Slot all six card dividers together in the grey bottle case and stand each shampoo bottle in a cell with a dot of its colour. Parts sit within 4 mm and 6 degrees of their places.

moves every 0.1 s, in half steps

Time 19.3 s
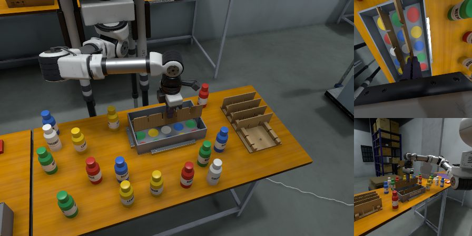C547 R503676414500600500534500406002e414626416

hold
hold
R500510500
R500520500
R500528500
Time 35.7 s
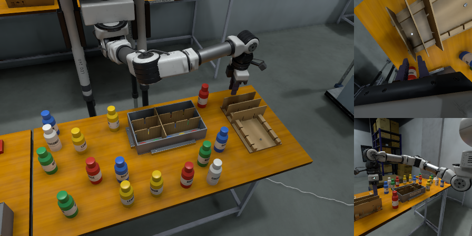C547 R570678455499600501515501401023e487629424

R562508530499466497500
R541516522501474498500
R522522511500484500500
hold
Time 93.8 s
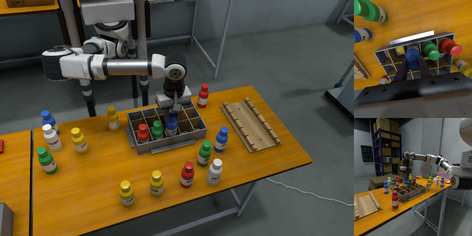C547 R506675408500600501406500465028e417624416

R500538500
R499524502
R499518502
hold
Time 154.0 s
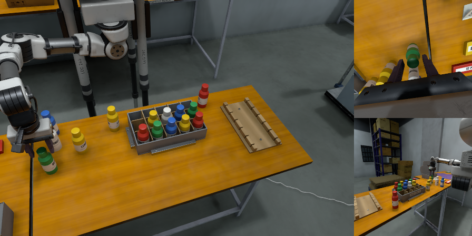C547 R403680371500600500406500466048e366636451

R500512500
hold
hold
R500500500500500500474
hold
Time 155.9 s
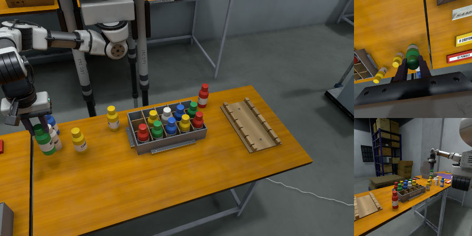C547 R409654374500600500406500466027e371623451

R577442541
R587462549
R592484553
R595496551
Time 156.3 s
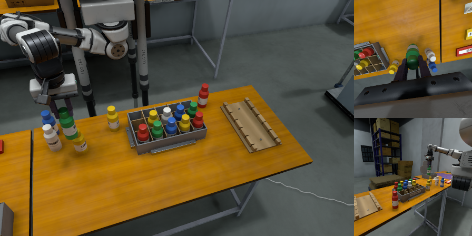C547 R425647383499600500406499466027e374617451

R597504552
R596504554
R596504554e521490480
R596504554e524512459
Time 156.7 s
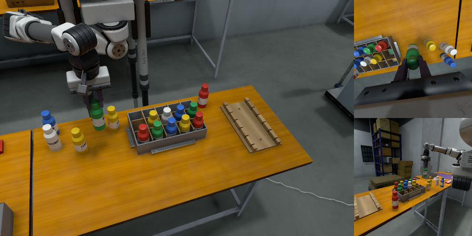C547 R445648394499600500406499466027e378613448

R597506552e531510455
R595506551
R595508551500498500500
R591514550e544494462
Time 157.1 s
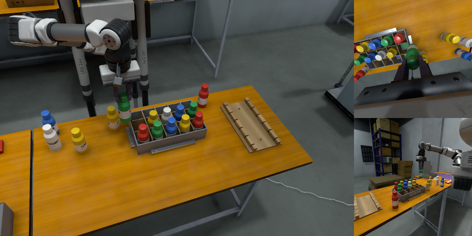C547 R467649406499600500406499465027e386612441

R569532539e534524452
R548548526e521532461
R525546512
R509534505
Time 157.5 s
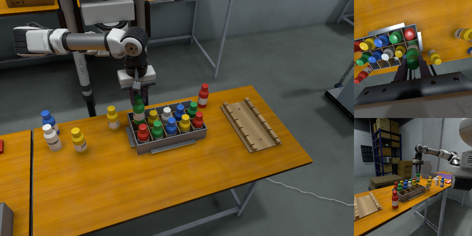C547 R476658411499600500406499465027e391616433

R502518501
hold
hold
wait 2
R497508501
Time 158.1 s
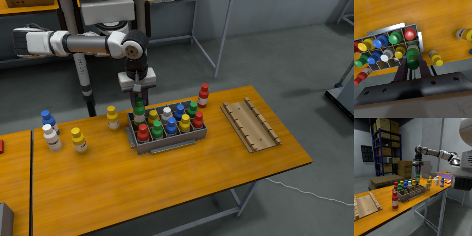C547 R476660411499600500406500465027e391617433

R497520503
R497536501500502500500
R498548499
R498560499
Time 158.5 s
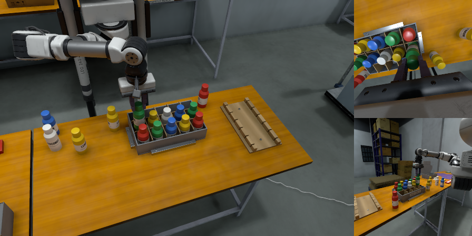C547 R476667412499600500406499466027e389620432

R500562500
R500552500
R500538500
R500526500
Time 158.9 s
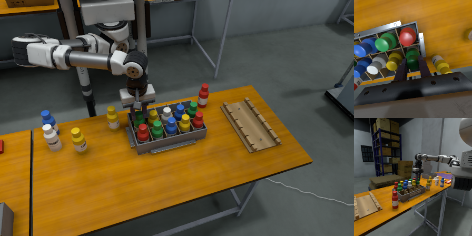C547 R476678412499600500406500466027e388625431

R499518502
R499508502
R500502500
hold
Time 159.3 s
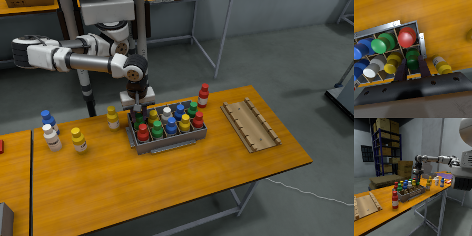C547 R476680412500600500406500466027e388625431

hold
hold
R500502500500500500513
hold
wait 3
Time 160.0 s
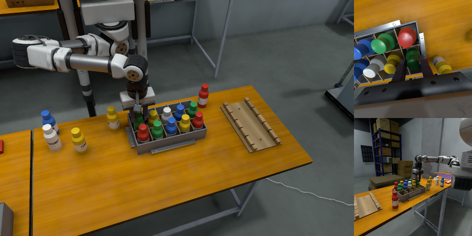C547 R476680412499600500406500466040e388626431

hold
hold
hold
R500486500
R500470500
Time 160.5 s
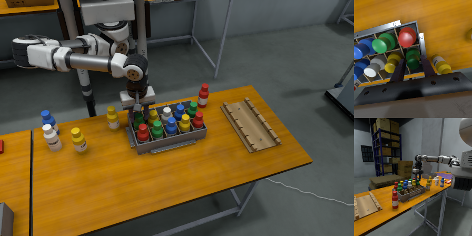C547 R476678412499600500406500466040e388625431

R496444499
R486426498
R463430492
R435450486500500500508
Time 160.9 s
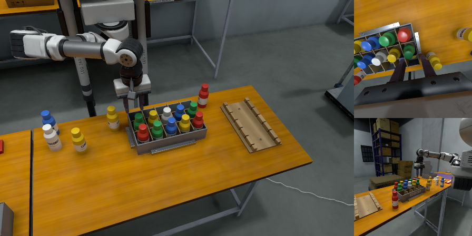C547 R472666411499600500406500466040e386620434

R410476480
R394494477
R388504475
R389506473e441520565
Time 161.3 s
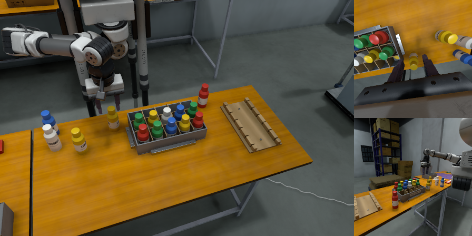C547 R449664406500600500406500466048e373625446

R388506475e450506572
R388506475e457508568
R388506475e464502566
R389506473e471494564
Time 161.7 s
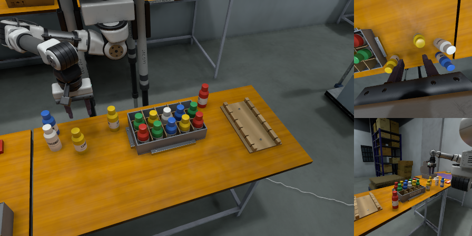C547 R425665400500600500406500466048e364627460

R388504475e476500555
R390506475e478516543
R402508477e485516529
R420510481e491500527
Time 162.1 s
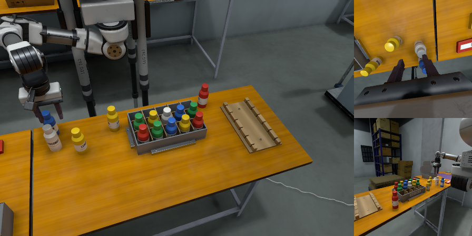C547 R404666395500600501406500466048e359629470

R451516489e497488522
R477522495e500488515
Re500494506
R498506499
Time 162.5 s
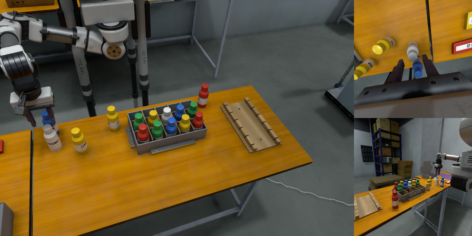C547 R399670394500600500406500466048e359627473

hold
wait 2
R502512501
R501526503
R501542503
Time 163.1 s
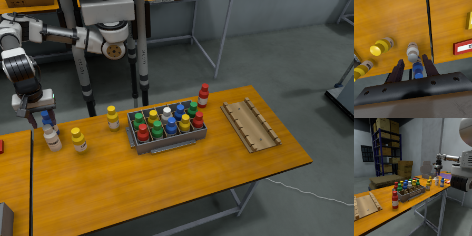C547 R399672394500600500406500466048e358628473

R501548503
R500540500
R500526500
R500514500
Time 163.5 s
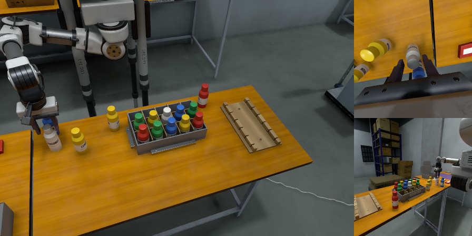C547 R399681395500600500406500465048e357632473

hold
hold
R500500500500500500474
hold
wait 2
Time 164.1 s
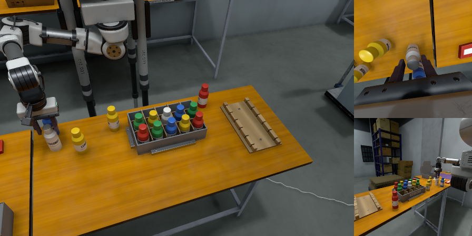C547 R399681395500600500406500465036e357632473

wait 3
R500500500500500500494
hold
hold
R500486500
R502468501
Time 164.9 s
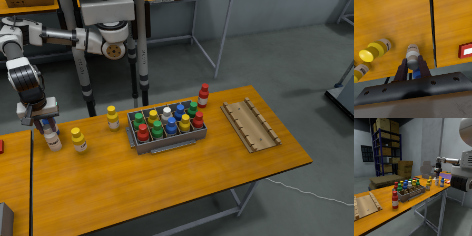C547 R399681395500600500406500465027e357632473

R508440502
R517420507
R535406515
R554406522
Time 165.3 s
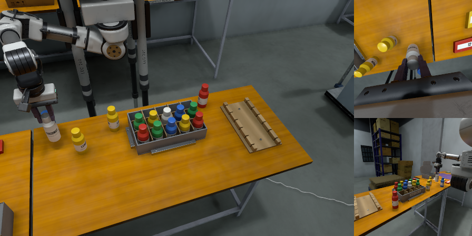C547 R403665396500600500406500466027e360624473

R575422528
R588440534e519478474
R597460537e516494463
R603474539e518496456
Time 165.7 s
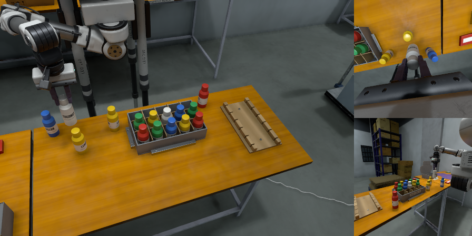C547 R420651403499600500406499466027e364618468

R606482542e523498449
R606484542e527500441
R606486542e534494440
R606484542e542484442
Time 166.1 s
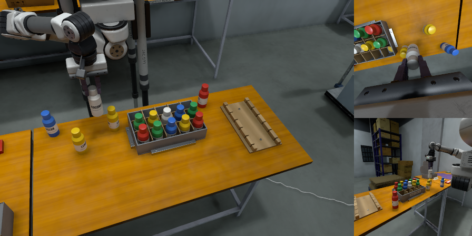C547 R442648412499600500406499466027e370617457

R606484542501498498500e550486436
R606484542e557488432
R607486541e565474441
R607486541e572460454
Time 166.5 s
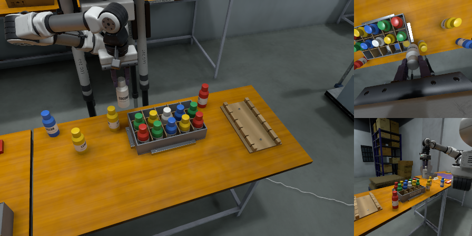C547 R462645419500600500406500465027e382613444

R606486542e581474444
R606490542e590496430
R601510539e589506432
R590534535e581518438
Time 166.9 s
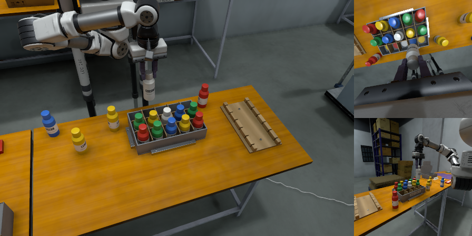C547 R484643428499600500406500465027e400610431

R565560525e560538444
R541574515e534538460
R521564507e512524481
R508540502e501514492
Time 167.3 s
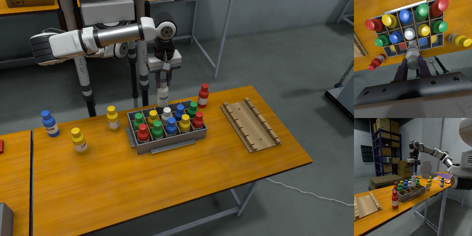C547 R497657433500600500406500465027e409616423

R500518500
hold
hold
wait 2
R500510500
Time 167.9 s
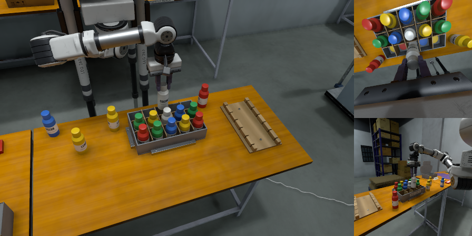C547 R497659433500600500406500465027e409617422

R499522502500502500500
R499536502
R498546499
R500558500
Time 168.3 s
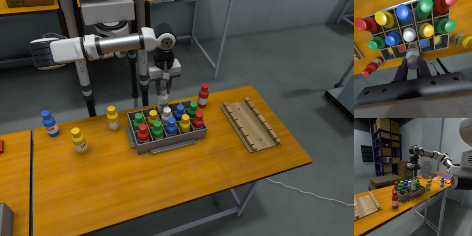C547 R497667433500600500406500466027e408619421

R500562500
R500552500
R500538500
R500526500
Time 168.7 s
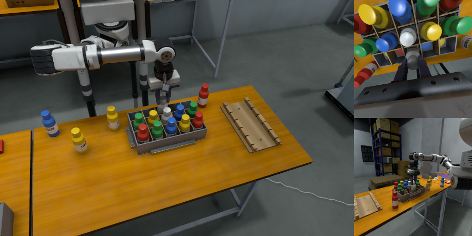C547 R497678433500600500406500466027e408623420

R500518500
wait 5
R500502500500500500513
hold
hold
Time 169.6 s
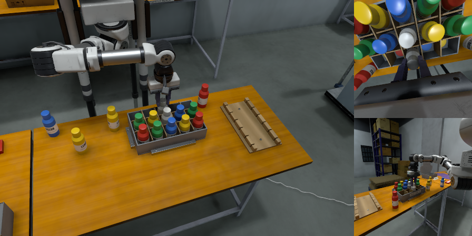C547 R497680433500600500406500466027e408624419

hold
hold
hold
hold
hold
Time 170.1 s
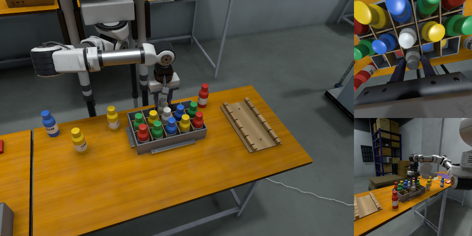C547 R497680433500600500406500466040e408624419

R500488500
R498474499
R496454501e496490505
R490440499500500500508
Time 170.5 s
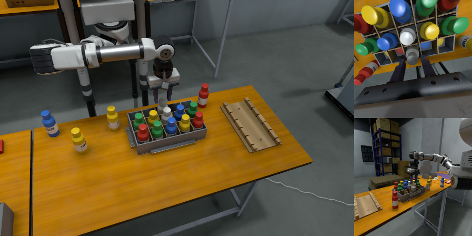C547 R496673433500600500406500466040e407623420

R469446492
R444464484
R419484476
R405496474
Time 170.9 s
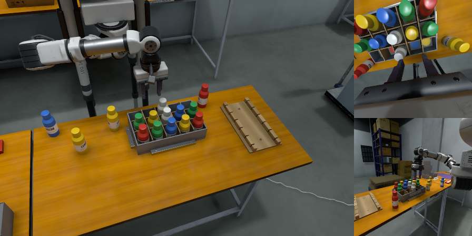C547 R483666430500600500406500466048e397623425

R398500471
R398500471e410512572
R398500471e415502582
R400500472e425492589
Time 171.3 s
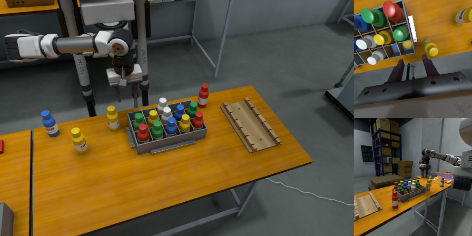C547 R465666424500600500406500466048e378627440

R413502476e440502575
R432508482e460512552
R459514489
R481520494
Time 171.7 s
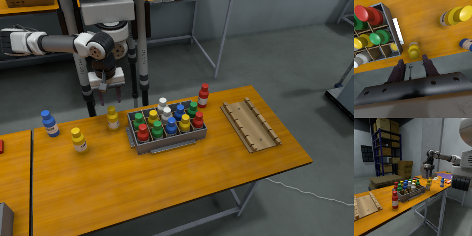C547 R450668420501600500406501466048e368630452

R494514498
R500506500
hold
hold
hold
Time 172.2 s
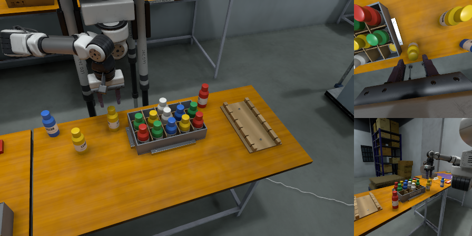C547 R450670420500600500406500466048e367631452

R500512500
R500526500
R499542502
R499548502
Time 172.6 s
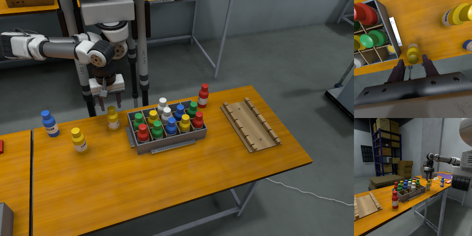C547 R449676421500600500406500466048e367633452

R500540500
R501526498
R500512500
hold
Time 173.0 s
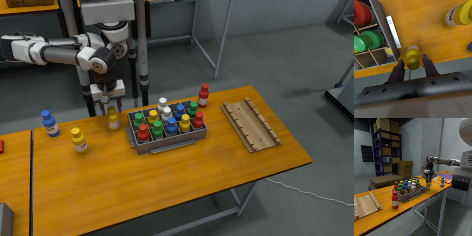C547 R449681421500600500406500465048e366636452

R500500500
R500500500500500500474
hold
hold
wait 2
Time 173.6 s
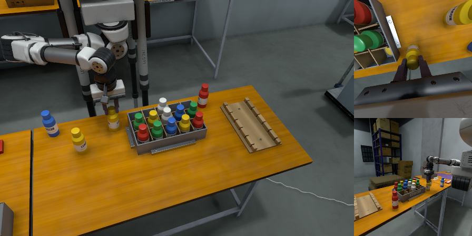C547 R449681421500600500406500466028e366636452

hold
hold
R500502500499500502494
hold
hold
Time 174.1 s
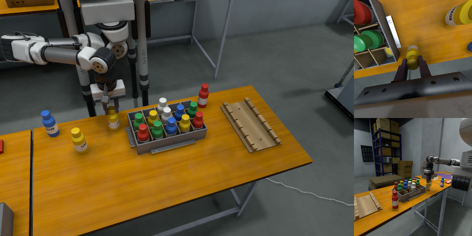C547 R450681421500600500406500465027e366636451

R500502500500500500500
R500500500
R500490500
R500474500
R504448501
R510428501
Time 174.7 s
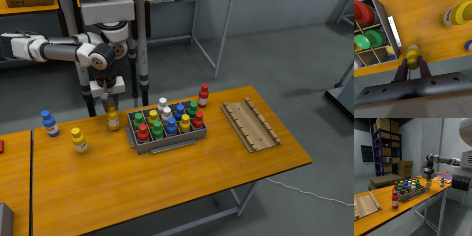C547 R450676421500600500406500466027e367633452

R530416505
R552418508
R572432512
R580452513
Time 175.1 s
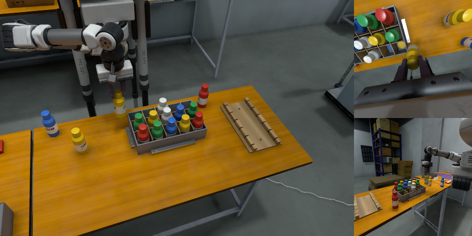C547 R459659422500600500406500466027e375621446

R572476512
R556496509
R532514504501500498500
R513522500
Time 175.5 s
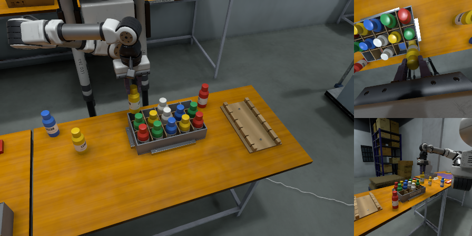C547 R471657424499600500406499466027e384615440

R502516501
hold
hold
hold
hold
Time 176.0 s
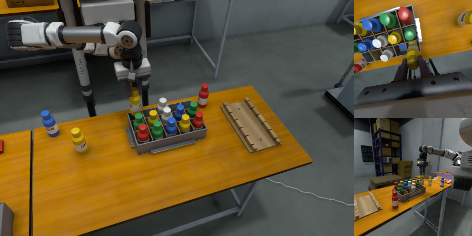C547 R471660424500600500406500466027e384616440

R500510500
R502520501498500499500
R500536500
R500548500
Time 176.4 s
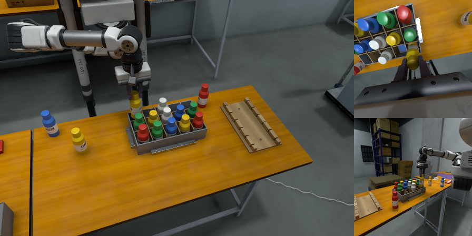C547 R471665424500600500406500466027e383617439

R500558500
R500562500e494530487
R500552500
R500538500
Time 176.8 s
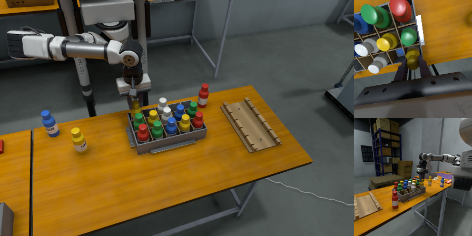C547 R471677424500600500406500466027e382623437

R500524500
R500516500
R500508500
R500502500
hold
